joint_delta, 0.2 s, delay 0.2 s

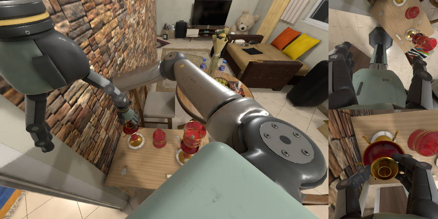R joints 91 21 -114 75 -67 7 -84, 600 -161 225, 0 -1 -100, -67 -74 1, 49, tips 0 -31 144, 23 26 145, 0 36 146, -23 28 146. L joints 153 10 -97 106 -73 60 -79, 335 -28 671, 0 0 -100, 0 -100 0, 126, tips 0 76 145, 23 -74 147, 0 -74 147, -23 -74 147. Torso joints 854. Base. Camera 116 -51 860, 52 -42 -74, -63 -78 0

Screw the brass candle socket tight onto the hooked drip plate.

R451511582476446449889485t500533486i500485496m500473493r500483495 L501499499499500501499500 B500500500
